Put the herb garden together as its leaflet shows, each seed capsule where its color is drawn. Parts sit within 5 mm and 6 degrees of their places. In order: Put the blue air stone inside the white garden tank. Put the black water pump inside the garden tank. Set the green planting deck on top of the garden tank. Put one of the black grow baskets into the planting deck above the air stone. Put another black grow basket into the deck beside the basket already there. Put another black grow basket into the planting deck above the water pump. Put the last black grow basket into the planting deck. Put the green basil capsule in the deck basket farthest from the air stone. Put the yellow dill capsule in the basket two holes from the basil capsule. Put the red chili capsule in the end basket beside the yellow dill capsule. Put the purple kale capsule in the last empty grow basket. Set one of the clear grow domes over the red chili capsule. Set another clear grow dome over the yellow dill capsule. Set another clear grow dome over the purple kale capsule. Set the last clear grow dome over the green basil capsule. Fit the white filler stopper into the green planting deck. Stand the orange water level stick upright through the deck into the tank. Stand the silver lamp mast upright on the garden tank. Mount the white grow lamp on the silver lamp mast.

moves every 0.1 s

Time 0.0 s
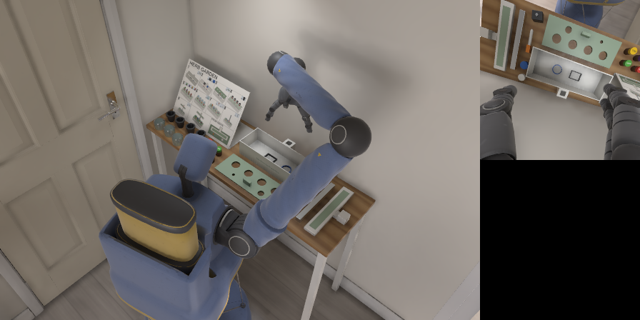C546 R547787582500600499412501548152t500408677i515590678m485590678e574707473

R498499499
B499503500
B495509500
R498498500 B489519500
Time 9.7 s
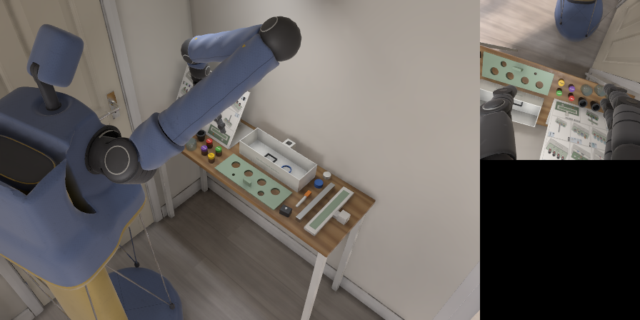C546 R458787581500600499412500548152t500408677i515590678m485590678e520647509

R499500499e504496507
Re505495508
Re505494509
R498499500e505494510
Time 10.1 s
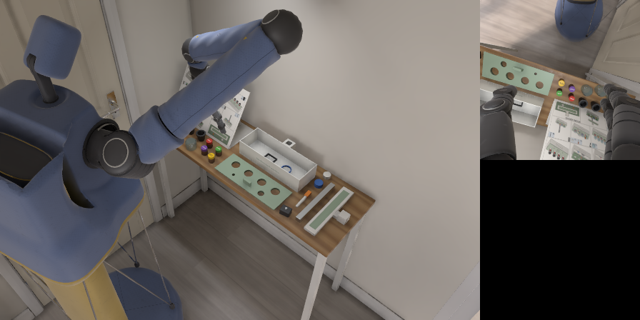C546 R458787580500600499412501548152t500408677i515590678m485590678e521644513

Re505494510
Re505494510
Re505494509
Re505495508
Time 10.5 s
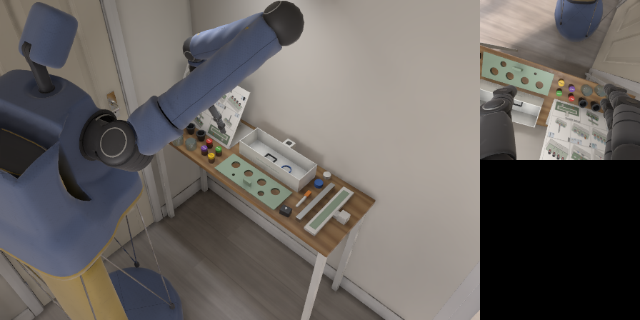C546 R458787581500600499412501548152t500408677i515590678m485590678e522640518

Re505496506
R498498500e504497505
R498497500e503498503
Re503500501
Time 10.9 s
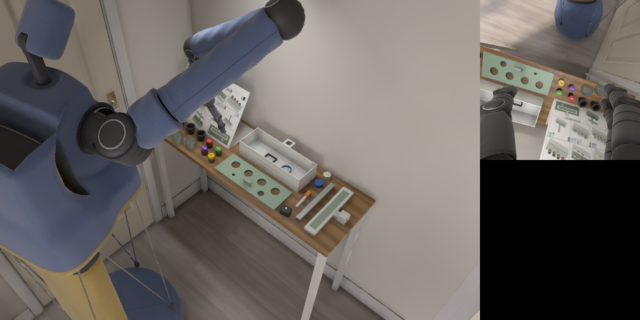C546 R458787581500600499412501547152t500408677i515590678m485590678e523638521

hold
hold
hold
R501497499500503500500t500507500i500493500m500493500e507506494
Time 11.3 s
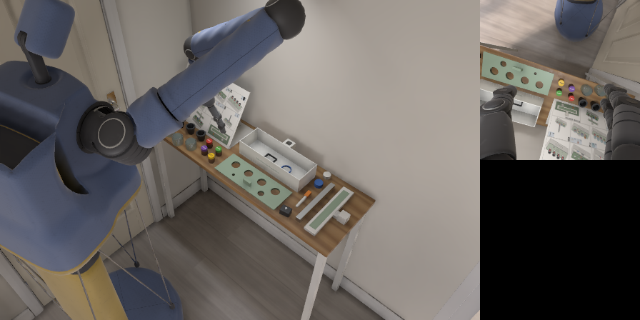C546 R458787581500600499412500548152t500408677i515590678m485590678e523638521

R506496498500506500500t500512500i500488500m500488500e514513488
R519499496501511499500t500511500i500489500m500489500e526528477
R531504493501515499500t500509499i500490499m500490499e536543466
R541511490501518499500t500507499i500489499m500489499e541555457
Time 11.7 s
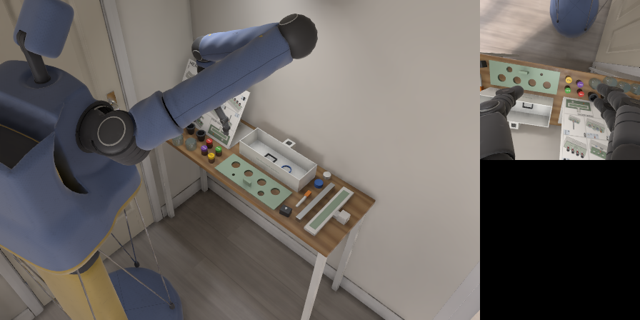C546 R468788578500600500422500562131t500422677i515576678m485576678e532648512

R546514490501519499500t500506500i500489500m500489500e532546458
R547516490501519499500t500506500i500488500m500488500e523530459
R547517491501518499500t500507500i500487500m500487500e517523462
R548518490502518498500t500508500i500488500m500488500
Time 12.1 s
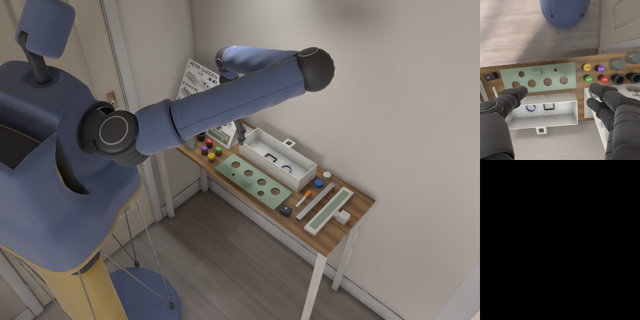C546 R488795574501600501441500581108t500430677i515561678m485561678e543663495

R549518490502518498500t500508500i500488500m500488500e518534456
R550519489501518499500t500508500i500488500m500488500e516537458
R550520489501517499500t500509500i500488500m500488500e511529464
R549520491502517499500t500509500i500488500m500488500e507521468
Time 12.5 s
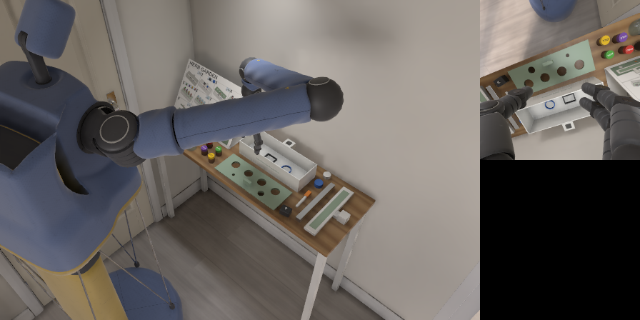C546 R510804569502600502464498593085t500440677i515547678m485547678e548675478

R547519491502517499500t500510500i500488500m500488500e506521469
R547519491502517499500t500510500i500488500m500488500e506530469
R548519490502517499500t500510500i500495500m500495500
R548521489502518499500t500512500i500495500m500495500
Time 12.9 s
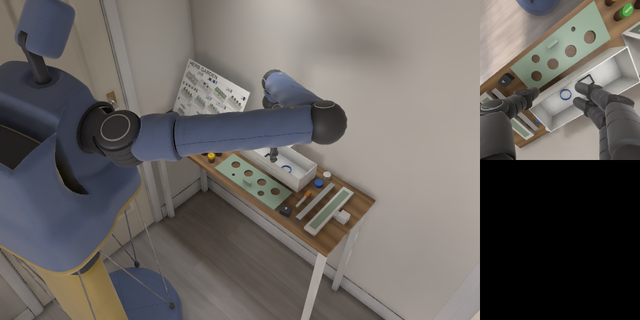C546 R530813565503600504489497599062t500451677i515536678m485536678e550685465

R548520490502518499500t500512500i500496500m500496500
R548520490502518499500t500512500
R548520491502517499500t500503499i500496499m500496499e501513484
R547521490502517500500t500512497i500489498m500489498e500509490
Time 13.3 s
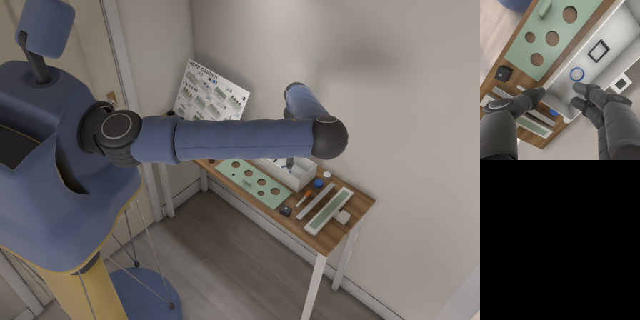C546 R553824560504600505518494598045t500463676i515530677m485530677e551692457

R546521491502518500500t500503500i500498500m500498500
R547522491503518499500t500512498i500493499m500493499
R547521491503518499500t500498501i500506501m500506501
R545523490502518500500e501512499
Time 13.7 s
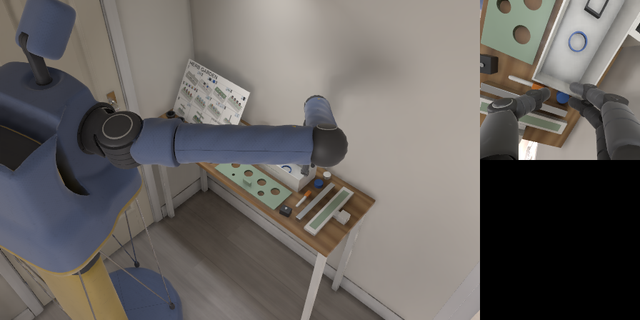C546 R571833556505600507540492591036t500470675i515528677m485528677e551696455

R541522491502518500500e501510503
R534520494503517500500e501516501
R527522492501515500500i500506503
R515515497501510499500i500502501
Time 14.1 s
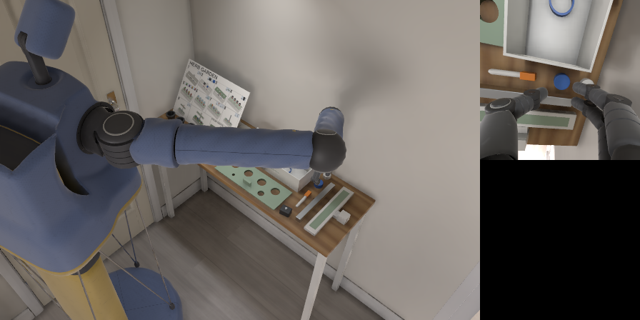C546 R585842553505600508560491580044t500466676i515533678m485532678e551702455

R505505500501505499500
hold
R498498499500501499500
R498498500
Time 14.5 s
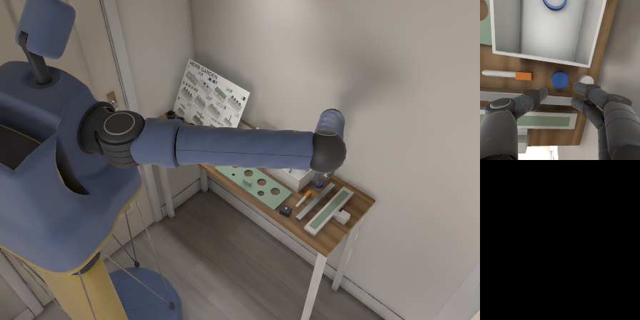C546 R586843553507599508562489578044t500466676i515533678m485532678e551702455

hold
hold
hold
hold
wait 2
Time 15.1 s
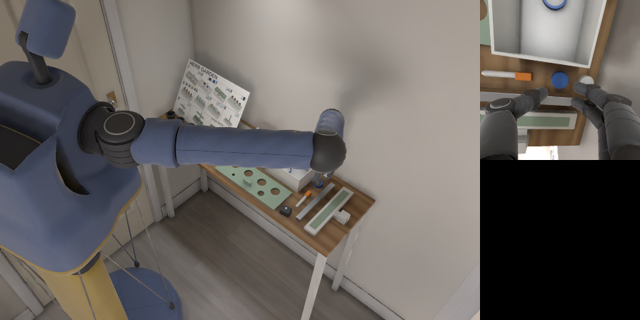C546 R586843553507599508562489578044t500466676i515533678m485532678e551703455

hold
R498497499
R497496499
hold
hold
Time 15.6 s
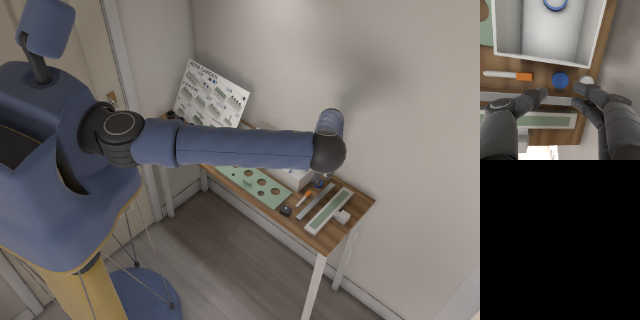C546 R585843553507599508562489578044t500466676i515533678m485532678e551702455

hold
R496499501499503502500i500499500
R495501503497505503500t500502500i500497500m500498500
R494505504495507505500t500501501i500498500m500499500
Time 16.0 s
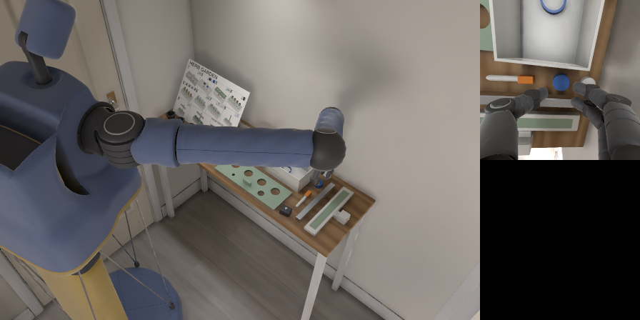C546 R584844554504600505566493575042t500467676i515532678m485532678e551703457

R495509504494508505500t500502500i500498500m500498500
R496516502496505504500t500500501i500501500m500500501
R498522501t500504500i500496500m500496500
R499522499t500505500i500495500m500495500
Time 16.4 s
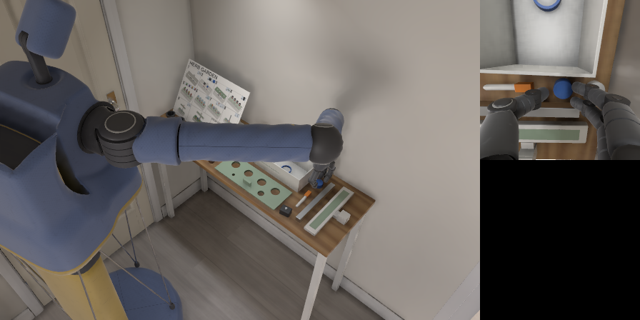C546 R583852555499600500571500571038t500469677i515530678m485530678e551706466

R499518499t500505500m500494500
R499509499t500505500i500501500m500495500
R498502500t500499500m500495500
Rt500501500i500498500m500499500
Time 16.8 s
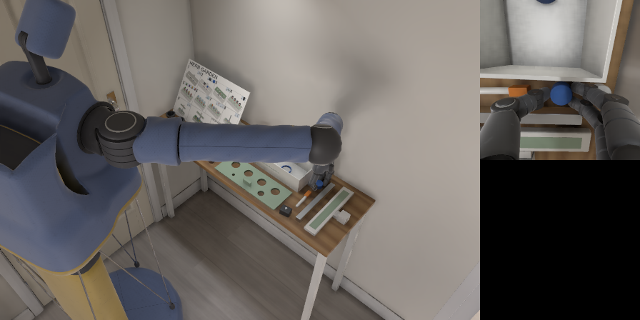C546 R583855555500600500571500571033t500472677i515529678m485526678e551708468

Rt500504499i500495499m500497499
Rt500508498i500493499m500496499
Rt500509497i500493498m500494498
R499498500
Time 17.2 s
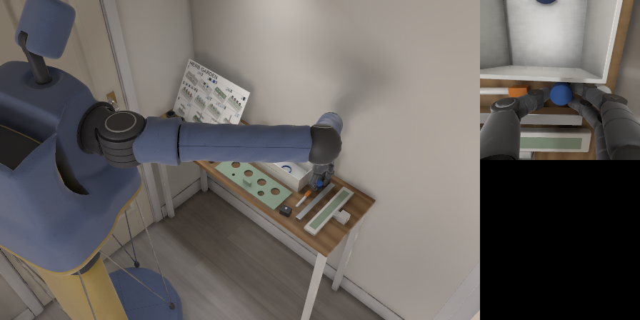C546 R583855555499600500571500571031t500473676i515527678m485525678e551708468

R499491500
R498481499t500508498
R497464499
R497451499500499500500e501482489
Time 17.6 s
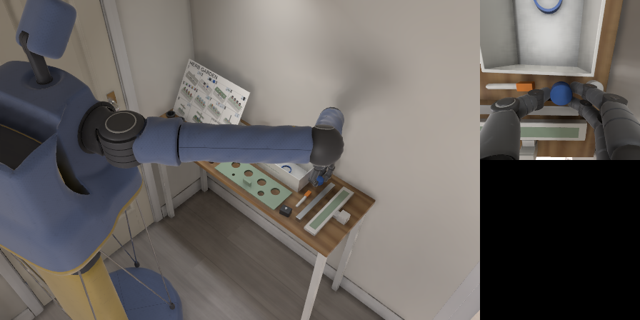C546 R583843555500600501570499571030t500473676i515527678m485525678e551703463

R495442499500494500500e500477488
R493442500499489500500
R490442500499486500500
R486444501499484500500
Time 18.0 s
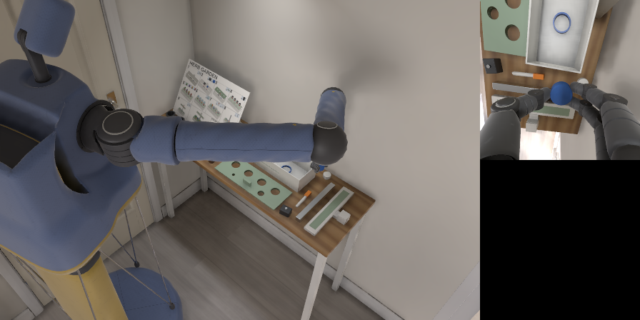C546 R580822555500600501558499581030t500473676i515527678m485525678e551697457

R479445502499483500500e498483492
R472450505499482500500e498483497
R462465510499481500500e499487503
R457483516500481500500e500490513
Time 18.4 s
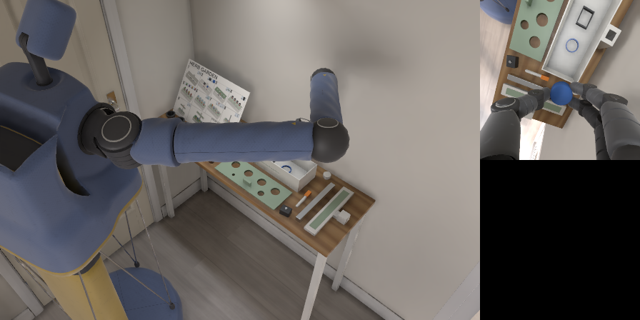C546 R568806558501600501536499593030t500473676i515527678m485525678e550690453

R458512520499481501500e502501523
R463528524499481501500e502508531
R469540525499481501500e501509537
R475545523500481500500e500513536
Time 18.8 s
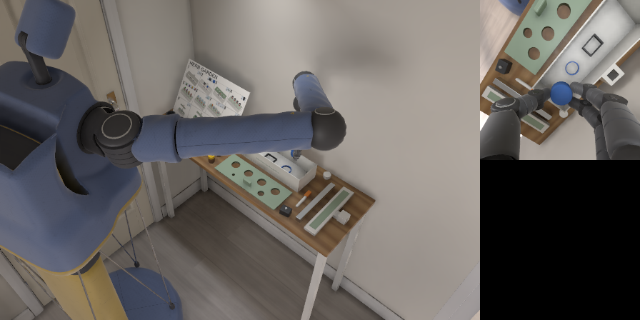C546 R554819568500600499508501600030t500473676i515527678m485525678e551691466

R482545522501482500500e499515535
R486547519501482500500e499517532
R490546515501483500500e498519530
R493542511501485500500e499519523
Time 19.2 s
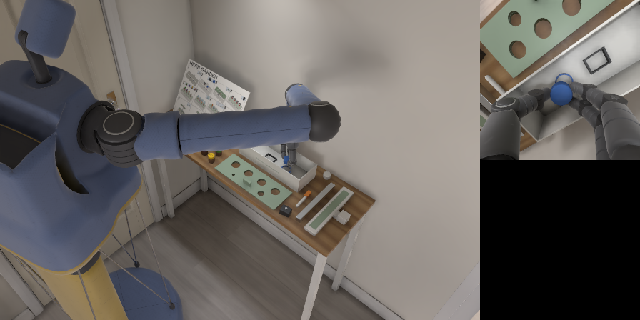C546 R549839576499600499483501599030t500473676i515527678m485525678e551697480

R497531506501490499500e499517515
R499518502501494499500e500510508
R499506500501497500500
hold
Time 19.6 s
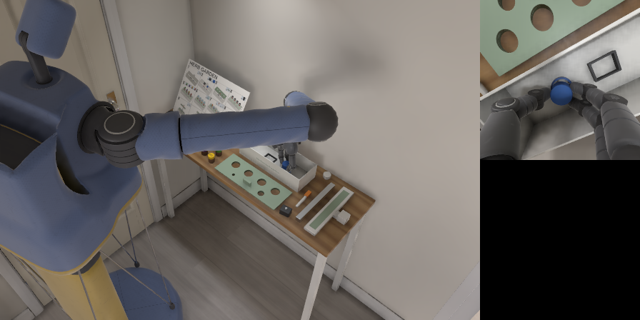C546 R549847577499600500475500597030t500473676i515527678m485525678e550701485

R499499500501499500500
hold
hold
R499498499
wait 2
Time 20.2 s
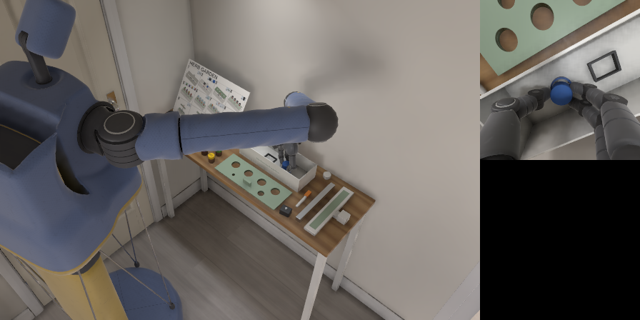C546 R549847577500600500474499597030t500473676i515527678m485525678e550702484

R499501501
R499506502500500499500
R499510501
R499511500
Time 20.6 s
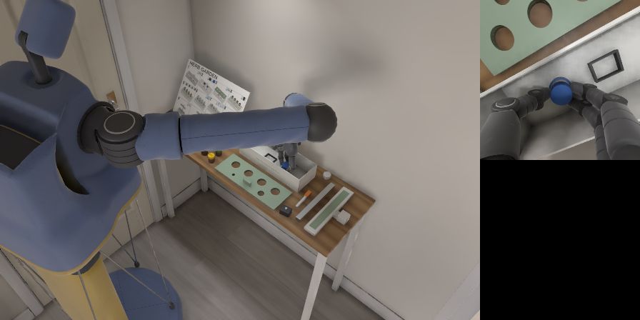C546 R549850578500600500474500597030t500473676i515527678m485525678e550703486

R500508499
R500505499
R500505499
hold
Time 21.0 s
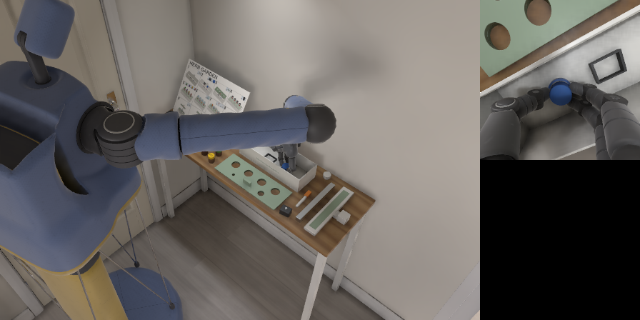C546 R549852578500600501474499596030t500472677i515526677m485524677e550704486

hold
R500498498
R500491498
R499486499
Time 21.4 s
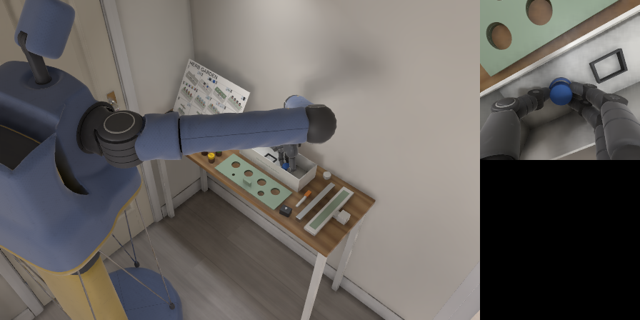C546 R550851578500600501474499597030t500473677i515527678m485524678e550704486

R498484500
R497488499t500506498i500496499m500497499
R498494499
R498497500499500500500e499498507
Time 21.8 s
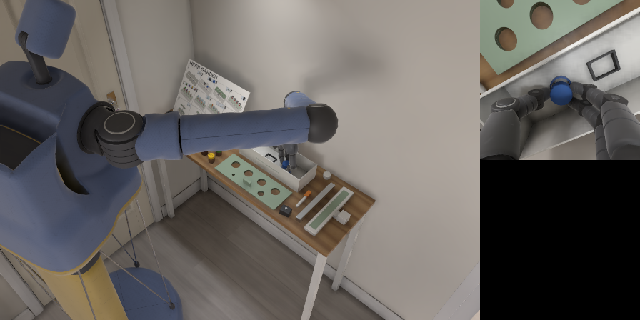C546 R549847578500600501474500597031t500473677i515527678m485525678e550702484

R499498500
hold
hold
hold
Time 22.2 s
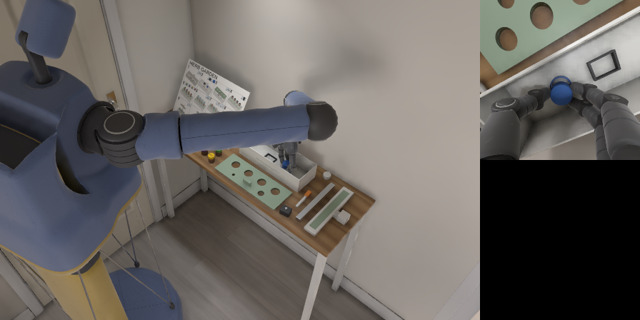C546 R550847578500600500474500597031t500473676i515527678m485525678e550701486

R499502500
R499507500
R499511500
R499512499
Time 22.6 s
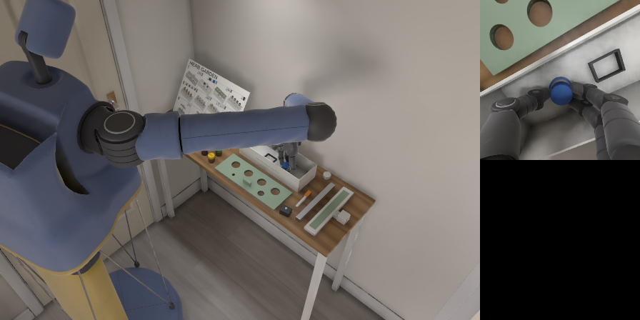C546 R550851578500600500474500597031t500473676i515527678m485525678e550703487

R499509499
R499505499
R499505499t500507498i500496500m500497500
Rt500508498m500497500
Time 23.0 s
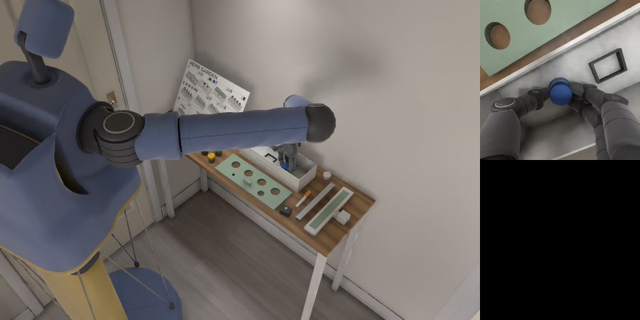C546 R550852578500600501474499597030t500472677i515526677m485524677e550704487

Rt500509497i500495500m500496500
hold
R499504498m500497500
R499498498i500496500
R499491498
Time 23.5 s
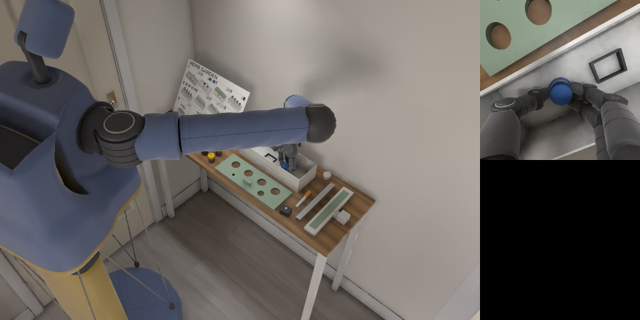C546 R550851578500600500474500597030t500473676i515527678m485525678e550704486

R499487499
R498485499t500507498
R498488499t500505499i500495499m500496499e500494502
hold
